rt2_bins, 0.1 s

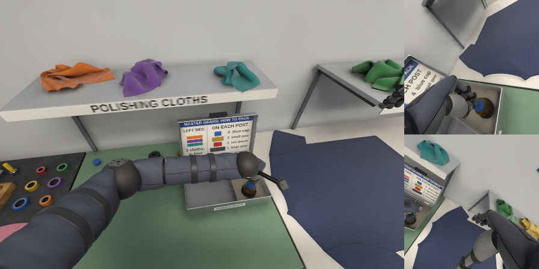R 428 -435 448, 0 0 -100, 100 0 0, 96, tips 15 -12 123, 21 106 124, 4 106 125, -13 107 122, -28 104 102. L 498 -189 105, 0 0 -100, -81 59 0, 0, tips 16 -47 122, 25 -50 125, 5 -46 123, -10 -40 63, -21 -40 57. Head 0 43. Camera 133 0 679, 73 0 -68, 0 -100 0

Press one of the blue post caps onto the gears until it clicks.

0 128 128 128 128 128 128 0 128 128 128 128 128 128 128 128 128 128 128 128 128 128 128 128 128 126 128 128 128 255 128 132 129 129 126 129 128 126 129 128 128 128 128 128 127 128 128
